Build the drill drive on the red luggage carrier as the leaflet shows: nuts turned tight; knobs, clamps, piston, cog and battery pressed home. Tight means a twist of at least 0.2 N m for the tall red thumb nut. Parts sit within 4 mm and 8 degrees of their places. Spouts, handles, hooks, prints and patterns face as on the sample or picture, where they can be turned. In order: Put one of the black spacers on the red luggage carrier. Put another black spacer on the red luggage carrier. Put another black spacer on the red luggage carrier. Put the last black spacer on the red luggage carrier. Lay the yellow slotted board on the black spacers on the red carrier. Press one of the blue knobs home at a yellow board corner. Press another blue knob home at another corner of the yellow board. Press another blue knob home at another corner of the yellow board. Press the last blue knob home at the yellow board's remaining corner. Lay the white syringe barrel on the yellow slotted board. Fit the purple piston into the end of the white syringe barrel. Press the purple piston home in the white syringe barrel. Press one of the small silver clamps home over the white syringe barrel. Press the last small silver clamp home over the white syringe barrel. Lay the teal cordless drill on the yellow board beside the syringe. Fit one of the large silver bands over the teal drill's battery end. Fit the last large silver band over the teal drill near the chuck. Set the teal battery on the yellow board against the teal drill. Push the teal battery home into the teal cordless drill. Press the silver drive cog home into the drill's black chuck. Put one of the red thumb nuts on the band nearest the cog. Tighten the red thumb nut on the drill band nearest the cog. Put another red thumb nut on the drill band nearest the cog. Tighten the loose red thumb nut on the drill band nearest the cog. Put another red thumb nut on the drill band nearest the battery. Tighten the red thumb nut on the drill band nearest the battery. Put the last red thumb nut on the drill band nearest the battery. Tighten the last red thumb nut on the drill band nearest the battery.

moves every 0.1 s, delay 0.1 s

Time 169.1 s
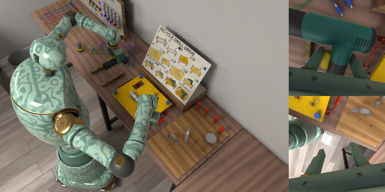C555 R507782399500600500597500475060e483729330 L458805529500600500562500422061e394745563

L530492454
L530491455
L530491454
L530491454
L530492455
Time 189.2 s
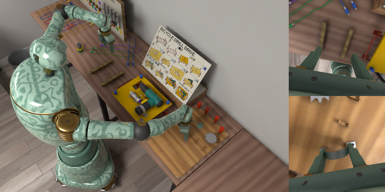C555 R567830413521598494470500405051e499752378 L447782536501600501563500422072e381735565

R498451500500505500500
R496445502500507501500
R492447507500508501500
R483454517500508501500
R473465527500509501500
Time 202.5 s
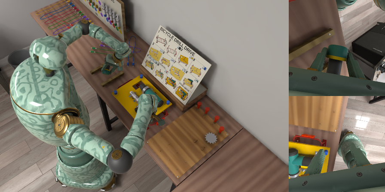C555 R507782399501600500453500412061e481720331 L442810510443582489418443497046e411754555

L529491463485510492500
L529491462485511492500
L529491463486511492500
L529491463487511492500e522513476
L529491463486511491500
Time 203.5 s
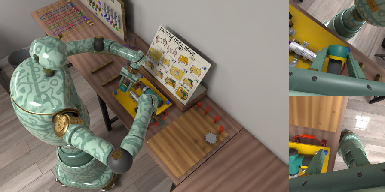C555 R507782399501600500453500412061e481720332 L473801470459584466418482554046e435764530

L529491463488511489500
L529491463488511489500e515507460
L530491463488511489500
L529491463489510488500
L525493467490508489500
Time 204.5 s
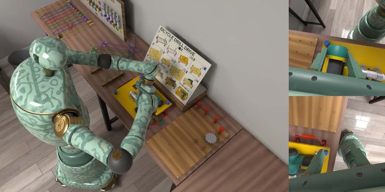C555 R507782399501600500453500412061e481720332 L497795439471581449439525575046e447765495

hold
hold
hold
L496499497
L491500493
L484500488
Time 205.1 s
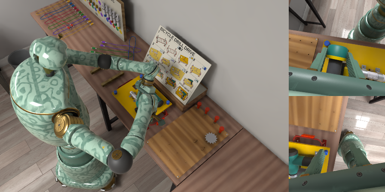C555 R507782399501600500453500412061e481720331 L496796438472581449439526575046e447765494

L477500482
L472500477
L470503476499500501500
L474514480
L482525486
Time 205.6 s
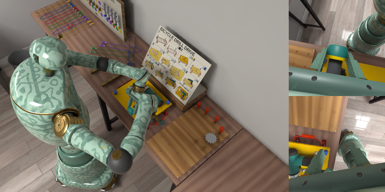C555 R507782399501600500453500412061e481720331 L484797428472581449439526575046e443774497

L491530493
L498530498500501500500e490520491
L502521502e493513493
L503511503e497505497
hold
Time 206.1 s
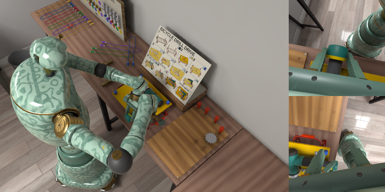C555 R507782399501600500453500412061e481720331 L481811426471581449439526575046e438784493

L500500501
hold
hold
L501499501
L502499502
L503499503
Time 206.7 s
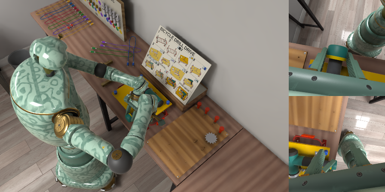C555 R507782399501600500453500412061e481720331 L482812426471581449439526575046e438784493

L503499504
L504499504
L504499504
L504499504
L504499504
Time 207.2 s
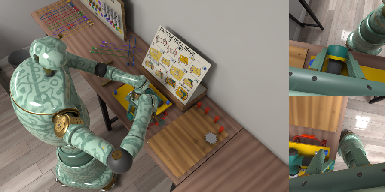C555 R507782399501600500453500412061e481720331 L484812428471581449439526575046e439783494

L504499503
L504499503
L504499504
L504499504
L504499504
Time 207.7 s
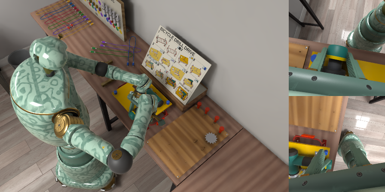C555 R507782399501600500453500412061e481720331 L486812430471581449440526575046e440781493

L504499503
L502499502
hold
hold
L499499500499500500510
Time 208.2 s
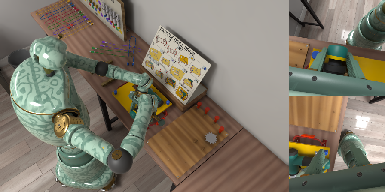C555 R507782399501600500453500412061e481720331 L488812431471581449440526575046e441780493

L499499500499500500506
L499500499
L496500496
L492500494
L493500495
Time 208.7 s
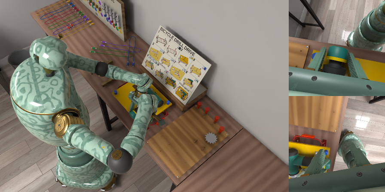C555 R507782399501600500453500412061e481720331 L487812430471581448439526575052e440781493

hold
hold
L499499500500500500460
L499499500500500499460
L499500501500500499460
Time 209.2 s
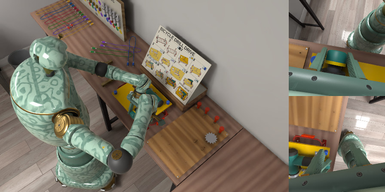C555 R507782399501600500453500412061e481720331 L485812429471581448439526575046e440782494

L500499501500500500490
L500499501501500500490
L503500503501500500490
L506500505
L507500506
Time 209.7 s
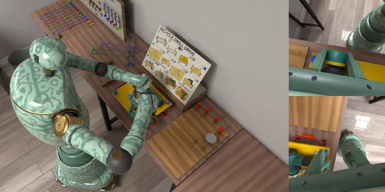C555 R507782399501600500453500412061e481720331 L486812430471581449440526575046e440781494

L507500506
L508500507
L508500507
L507501506
L506501506
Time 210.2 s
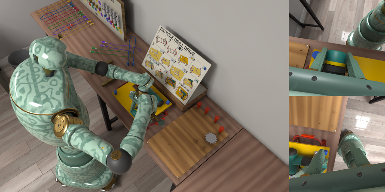C555 R507782399501600500453500412061e481720331 L488811431470580448440526575046e441779493

hold
hold
L507501507
L508501508
hold
L508501508
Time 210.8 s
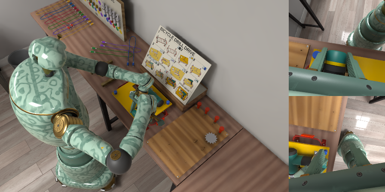C555 R506781399501600500453500412061e481720331 L488811431470579447439527575046e441779493

hold
hold
L502502503
L496502498
L495502498
hold
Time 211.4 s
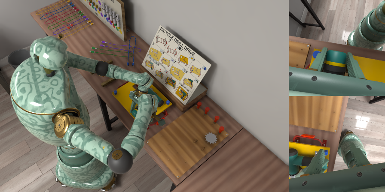C555 R508782399500600500453500412061e481720332 L488811431471580448439527575046e441780494

hold
hold
hold
L499501499501499500513
L500500500
hold
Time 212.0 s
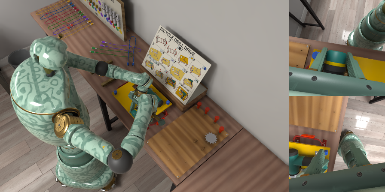C555 R507782399501600500453500412061e481720332 L487811431471581448440527575046e440780494

hold
hold
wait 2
L499494500
L500487501
L503479504501500499500
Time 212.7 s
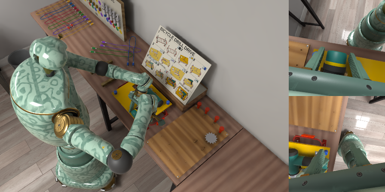C555 R507782399501600500453500412061e481720331 L487810431472581449439526575059e441780494

L507475507503500496522
L510479511507500492500
L513484514510499488500
L516489515512499485500
L518492517513499485500
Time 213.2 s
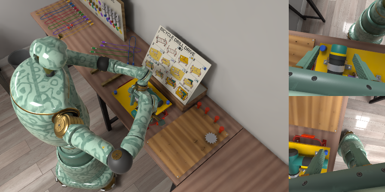C555 R507782399501600500453500412061e481720331 L492800436482588457442526577081e444773498

L518495518513499485500e502495502
L518496518512499485500
L518497518512499485500
L519498519513499486500
L519497519513499486500
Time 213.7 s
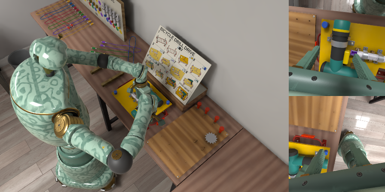C555 R507782399501600500453500412061e481720331 L502797445509597478447523582081e445770500

L519497519513500485500
L519497519513500485500
L519497519513499485500
L518496518513499485500
L518496519513499485500
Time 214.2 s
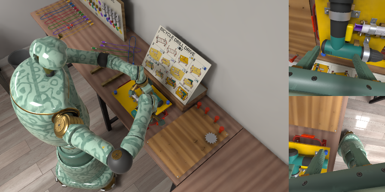C555 R507782399501600500453500412061e481720331 L513796455535594502452517586081e444769502

L518495519513499485500
L519495519513499485500
L518496518513499485500
L518496518513499485500
L518496519513499485500
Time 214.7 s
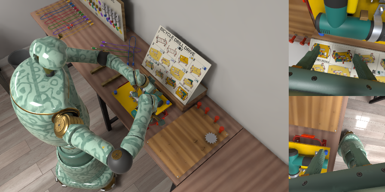C555 R507782399501600500453500412061e481720331 L523794465559577524453508588081e444769505

L517497518512499486500
L515499516511499488500
L512501513509499490500
L508506509505500494500
L504509505
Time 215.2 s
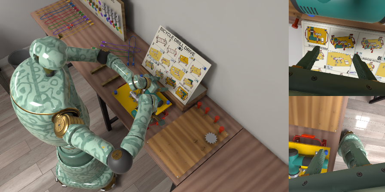C555 R507782399501600500453500412061e481720331 L532793474574555539453501588081e443769508

L501507502
hold
hold
hold
B501498500
B503490499
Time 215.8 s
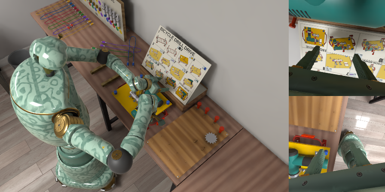C555 R507782399501600500453500412061e481720331 L533796476575553540453500588081e443769508

B506480497
B510470495
B513460493
B515452492
B517445491
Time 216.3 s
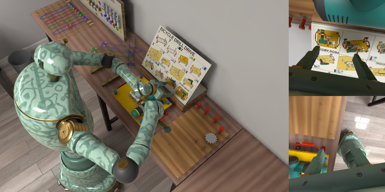C555 R515782388501600500452500412061e488720320 L542796464576553538454501589081e453769497

B518441491
R500500499 B519438490
B520437490
B520437490
B519440491
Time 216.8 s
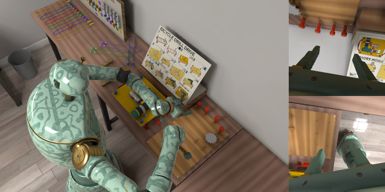C555 R535782357501600500449500414061e506720291 L565796433577553536458501591081e477769469

B518444491
B516450492
B513458493
B510467495
B507477496
